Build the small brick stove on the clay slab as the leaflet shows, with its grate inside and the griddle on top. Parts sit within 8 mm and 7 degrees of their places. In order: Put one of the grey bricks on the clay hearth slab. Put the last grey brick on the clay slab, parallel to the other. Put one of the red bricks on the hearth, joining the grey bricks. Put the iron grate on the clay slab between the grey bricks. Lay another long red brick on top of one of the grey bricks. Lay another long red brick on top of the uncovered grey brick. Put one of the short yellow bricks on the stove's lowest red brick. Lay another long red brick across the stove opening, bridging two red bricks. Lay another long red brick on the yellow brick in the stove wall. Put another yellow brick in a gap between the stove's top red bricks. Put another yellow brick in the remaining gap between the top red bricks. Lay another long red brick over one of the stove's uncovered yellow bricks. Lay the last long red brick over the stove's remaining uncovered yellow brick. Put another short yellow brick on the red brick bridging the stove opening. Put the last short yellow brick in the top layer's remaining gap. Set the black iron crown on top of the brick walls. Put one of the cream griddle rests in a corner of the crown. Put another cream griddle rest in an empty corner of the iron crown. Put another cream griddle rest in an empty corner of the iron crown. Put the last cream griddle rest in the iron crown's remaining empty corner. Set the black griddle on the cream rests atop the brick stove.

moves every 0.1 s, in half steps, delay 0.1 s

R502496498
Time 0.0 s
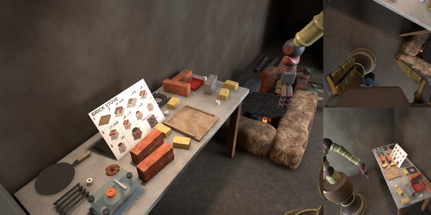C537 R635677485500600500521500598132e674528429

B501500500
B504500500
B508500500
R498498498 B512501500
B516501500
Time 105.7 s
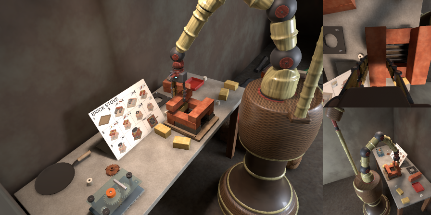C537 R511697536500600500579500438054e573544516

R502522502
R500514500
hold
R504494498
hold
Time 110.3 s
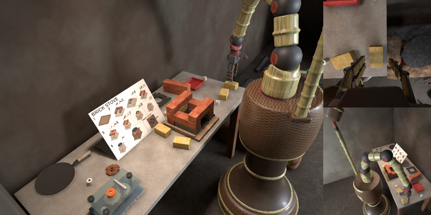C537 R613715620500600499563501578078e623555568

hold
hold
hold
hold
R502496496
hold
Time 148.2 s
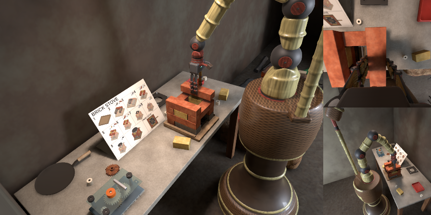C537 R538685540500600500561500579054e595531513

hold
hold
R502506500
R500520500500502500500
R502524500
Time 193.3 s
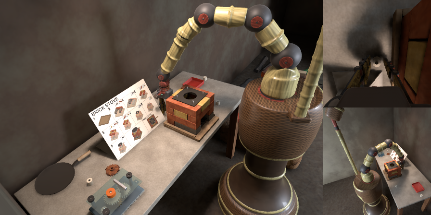C537 R489731547500600500579500439043e548577526

hold
hold
hold
hold
hold
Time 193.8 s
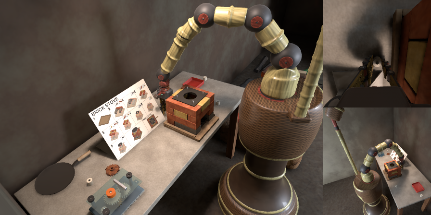C537 R489731547500600500579500439026e548576526

hold
hold
R502494500
R502474500
R502450500
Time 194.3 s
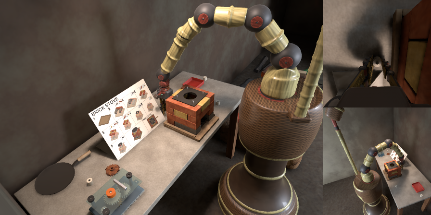C537 R489731547500600500579500439025e548576526

R502424500
R502408500
R500394500
R502392500
R502390500
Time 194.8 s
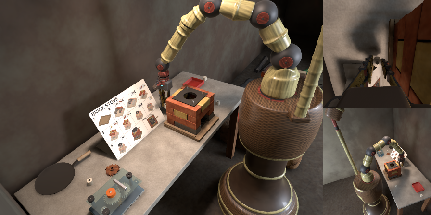C537 R489711547499600500579501439025e555563524

R502390498
R507390491
R516396480
R528404463
R540416448
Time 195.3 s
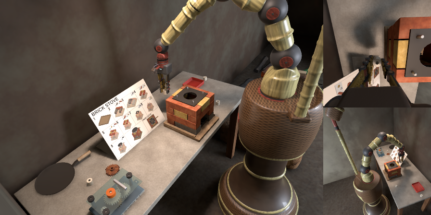C537 R491684545499600500579501439025e567546519

R547434436
R549452433
R547476435
R542492442
R533512455
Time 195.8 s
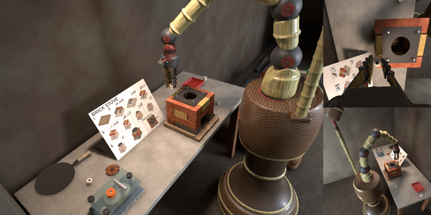C537 R503669528500600501579501439025e583532507

R523520470
R516518484
hold
hold
hold
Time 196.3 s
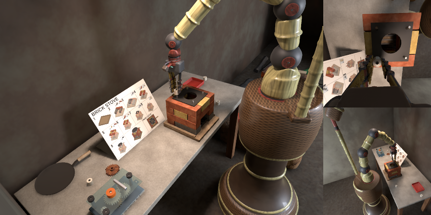C537 R507673522500600500579500439025e583532506

hold
hold
hold
R504496502
hold
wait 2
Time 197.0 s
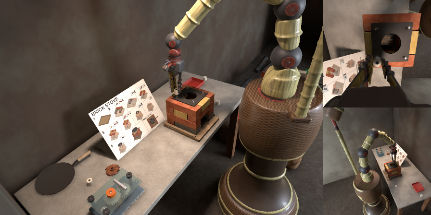C537 R507672523500600500579500439025e583532506

R502502500
R504506498
R504512498
R504516500
R504520502
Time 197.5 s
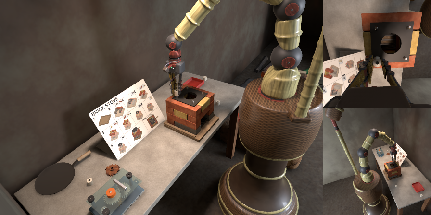C537 R507675522500600500579500439025e582533506

R502520502
R502518500
R504514500
hold
hold
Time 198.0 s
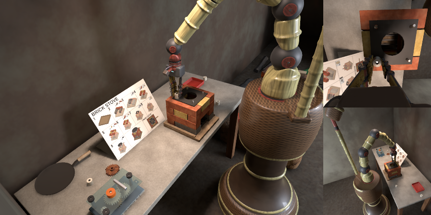C537 R507679522500600500579500439025e580535506

R504502502500500500528
hold
hold
hold
hold
R502496500
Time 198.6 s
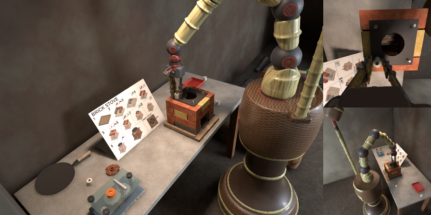C537 R508680522500600500579500439035e579536507

hold
hold
R502492502
R502466502
R507442511
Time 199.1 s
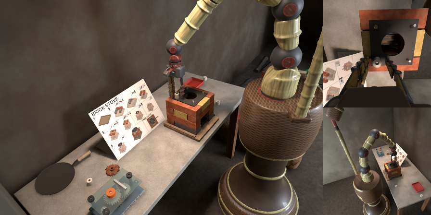C537 R507679522500600500579500439053e581534506

R522440540
R538458576
R546480599498498500500
R547500605
R550514604500496498500
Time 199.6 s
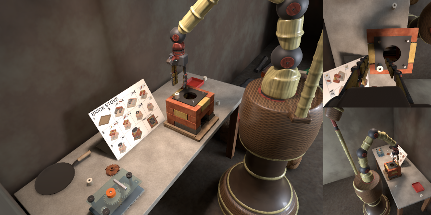C537 R515669538499600499580500440053e589530513

R550518604
R550522604
R552524602502498500500
R552528602
R550530602502496500500
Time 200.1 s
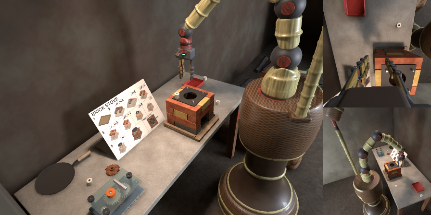C537 R527675566500600498581499442053e591533526

R546532599
R548534597
R548534599504498498500
R548534597
R546536597502496500500
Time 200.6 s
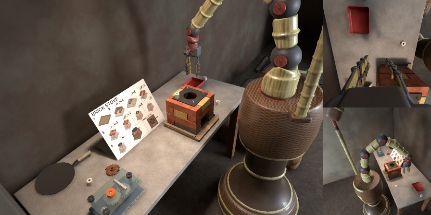C537 R539684592500600499582499443053e591541542

R546538597
R548540597
R546540595502498498500
R545542593
R545544593504498500500
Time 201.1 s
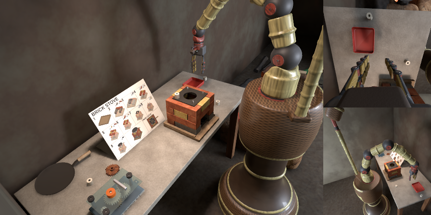C537 R551694618500600498583499445053e593552559

R544546595504498500500
R545548593
R543550589502496500500
R540550583
R535548572
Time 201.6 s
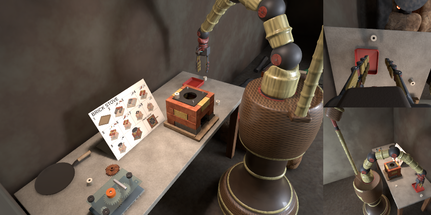C537 R562706641500600499584499446053e596564573

R530544559
R522542544504498498500
R515540530
R507526513
hold
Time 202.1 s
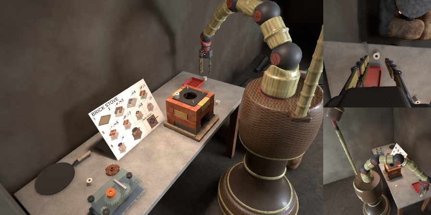C537 R569719656500600499585499447053e599580584

hold
R500494498
hold
hold
hold
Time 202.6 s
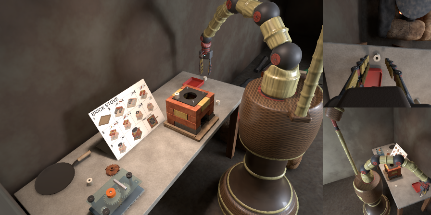C537 R569720656500600500585500448053e599579584

R500496496
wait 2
R500496498
hold
R502506498
R502522498500500502500
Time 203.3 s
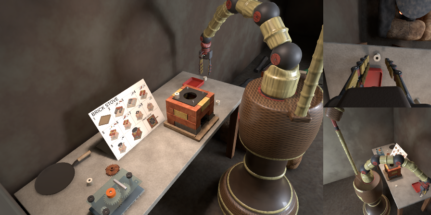C537 R568720656500600500585500448053e599580584

R502536498
R502538498
R502532498
R502524496
R502514496
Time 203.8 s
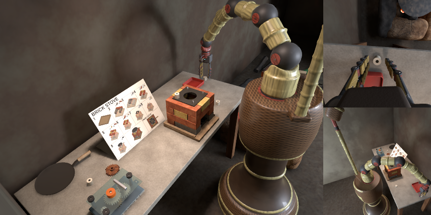C537 R569729656500600499585500448053e598587587

hold
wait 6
R502496498500500500464
hold
hold
R500496496
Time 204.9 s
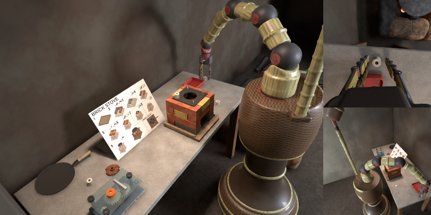C537 R569731656500600500585500448053e598587587

hold
hold
hold
hold
hold
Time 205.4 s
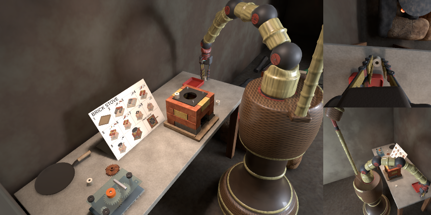C537 R569731656500600500585500448026e598587587

hold
R500484496
R501462494
R494440481
R486426460
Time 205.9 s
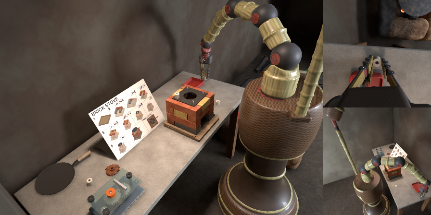C537 R568726655500600500585500448025e598582584

R478424439
R473424427
R470430418
R468434416
R467438414
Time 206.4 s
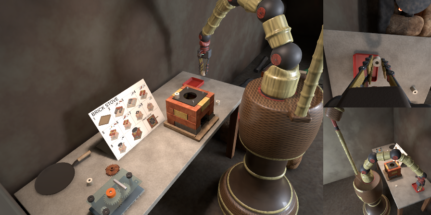C537 R563710640500600501585501448025e596566573

R467442412
R465444410
R465444408
R466448406
R466450406
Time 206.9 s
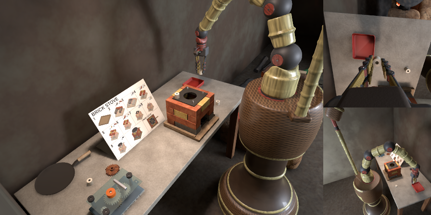C537 R554695617500600501585501448025e594550557

R463452408
R463452408
R464454406
R464454404
R462456404
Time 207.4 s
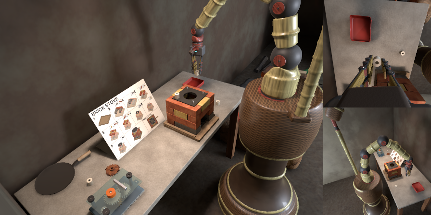C537 R544684593500600501585500448025e594539539

R462458404
R462462404
R462464402
R462466404
R464470406
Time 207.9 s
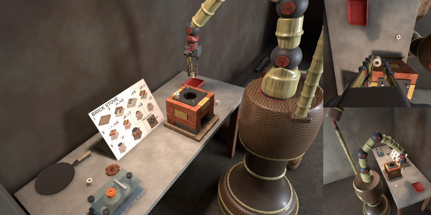C537 R534674568500600501585500448025e595531524

R467478414
R470486422
R474498437
R481512452
R489516469
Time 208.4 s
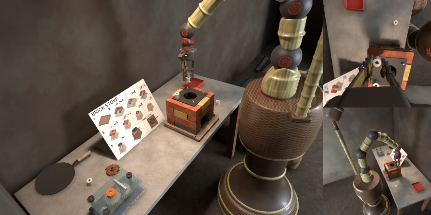C537 R525670546500600500585500448025e594529513

hold
hold
R504496500
hold
hold
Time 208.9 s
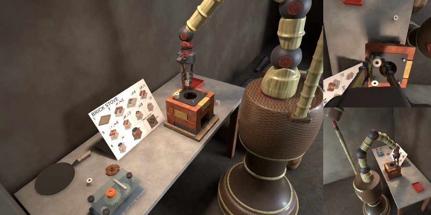C537 R524672543500600500585500448025e593529513

hold
R500498502
hold
hold
hold
R504508500
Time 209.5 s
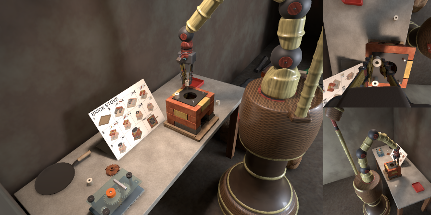C537 R524672543500600500585500448025e593529513

R504518500
R502526500
R502524500
R504522500
R502514500
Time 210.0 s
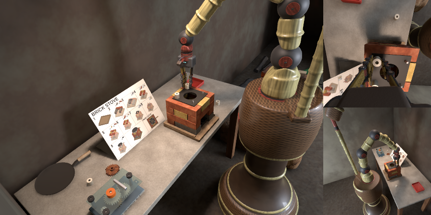C537 R524678543500600500585500448025e590531515

R502506498
R502502498
hold
hold
R504502498500500500529
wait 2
